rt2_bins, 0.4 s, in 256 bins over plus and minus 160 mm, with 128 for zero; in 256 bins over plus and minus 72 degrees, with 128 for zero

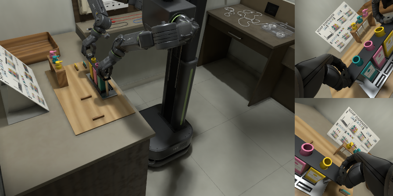R 462 -133 955, 0 0 -100, 100 -9 -1, 18, tips 13 24 104, 20 54 105, 5 56 105, -8 34 50, -18 33 45. L 461 88 952, -2 0 -100, -97 22 2, 19, tips 13 -23 104, 20 -54 105, 5 -56 105, -8 -33 50, -18 -33 45. Base. Camera 818 1045 1698, -41 -63 -66, -86 51 4

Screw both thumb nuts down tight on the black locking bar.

0 128 127 128 128 128 58 239 129 123 129 128 131 129 128 130 128 128 129 127 128 128 127 128 128 128 128 128 80 238 128 131 128 128 126 129 128 126 129 128 127 129 128 127 129 128 128 128
